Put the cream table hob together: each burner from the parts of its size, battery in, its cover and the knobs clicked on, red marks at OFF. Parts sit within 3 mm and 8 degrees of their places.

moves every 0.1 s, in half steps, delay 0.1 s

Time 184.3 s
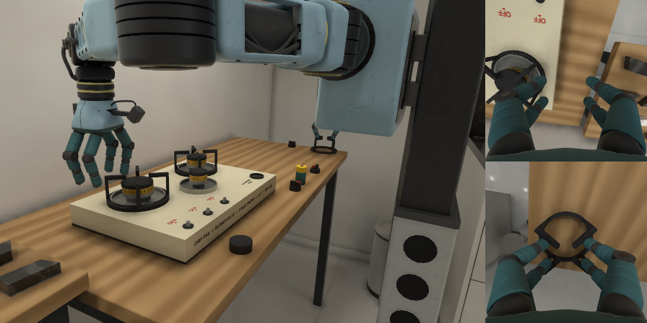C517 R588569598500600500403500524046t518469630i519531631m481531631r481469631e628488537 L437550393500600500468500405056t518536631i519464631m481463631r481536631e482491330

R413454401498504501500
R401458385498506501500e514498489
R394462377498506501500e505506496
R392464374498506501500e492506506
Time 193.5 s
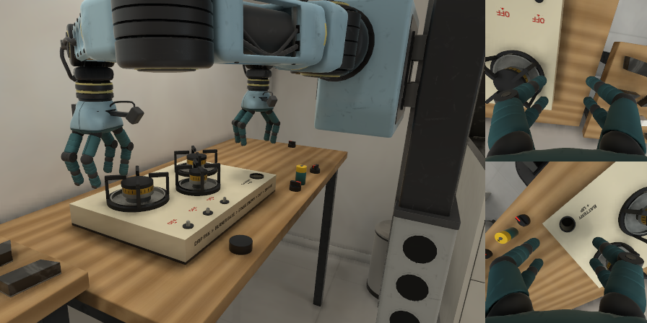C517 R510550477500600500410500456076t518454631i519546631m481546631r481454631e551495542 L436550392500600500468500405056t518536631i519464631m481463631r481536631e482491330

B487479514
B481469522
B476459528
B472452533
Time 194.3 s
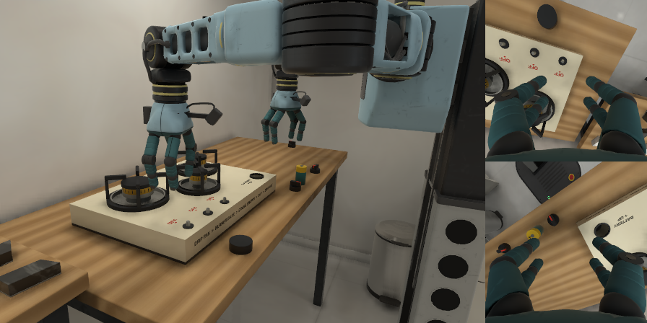C517 R534550488500600500419500442076t518454631i519546631m481546631r481454631e565495560 L476550392500600500484500401056t518536631i519464631m481463631r481536631e534491339

B474455532
B477462527
B482471520
B489481513
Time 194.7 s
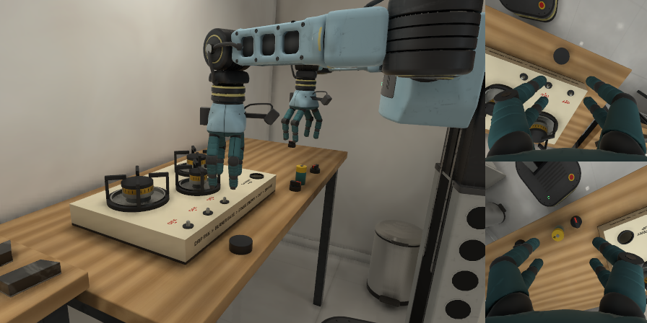C517 R547550496500600500424500435076t518454631i519546631m481546631r481454631e571495569 L497550396499600500493500400056t518536631i519464631m481463631r481536631e558491347

B495492506
hold
hold
hold
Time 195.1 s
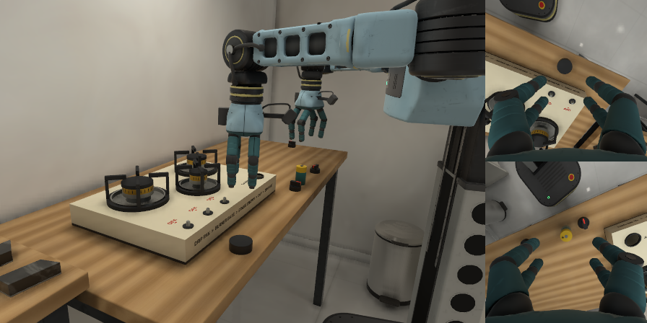C517 R549550497500600500425500434076t518454631i519546631m481546631r481454631e571495570 L501550396500600500494500400056t518536631i519464631m481463631r481536631e561491348

hold
hold
hold
hold
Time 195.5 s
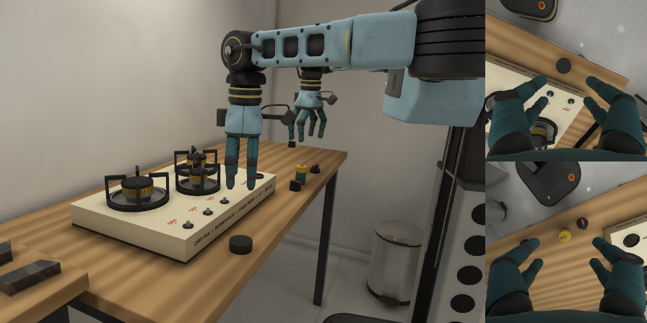C517 R549550497500600500425500434076t518454631i519546631m481546631r481454631e571495570 L501550396500600500494500400056t518536631i519464631m481463631r481536631e561491348

hold
R498510507t500512500i500489500m500489500r500511500 L501512502
R493524513t500513500i500488500m500488500r500512500 L502528503
R484542522t500502500i500498500m500498500r500501500 L502552506
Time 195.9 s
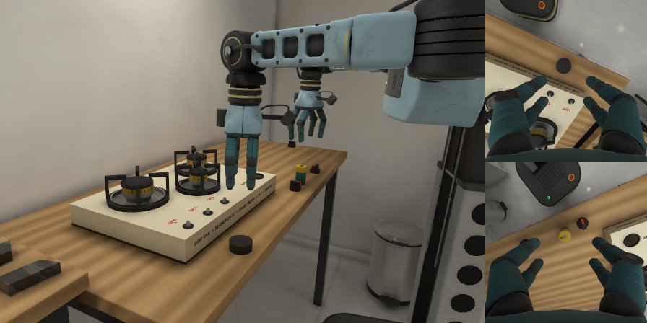C517 R549551497500600500425500434065t518461631i519541631m481541631r481459631e572496571 L501551396500600500494500400056t518536631i519464631m481463631r481536631e561491348

R481554525t500506500i500490499m500490499r500509499 L502572506
R483554521t500503500i500496500m500496500r500504500 L501584504
R491544515501498502500t500508499i500490499m500490499r500511499 L501586504
R496526508t500501500i500499500m500499500r500501500 L501570504
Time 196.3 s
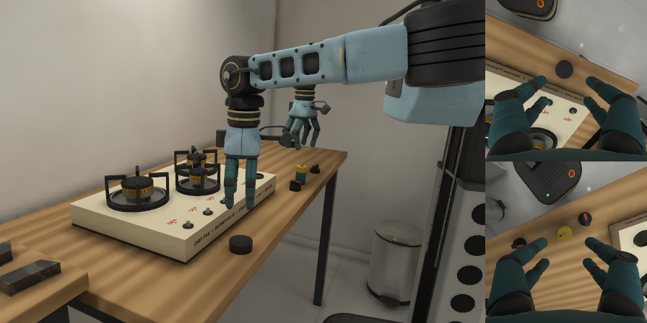C517 R545560501501600500425500434050t518467631i519533631m481533631r481467631e574500572 L500564396500600500494500400056t518536631i519464631m481463631r481536631e559494349

Rt500499500i500501500m500501500 L502550503
L502526503
L504510502
L503502500
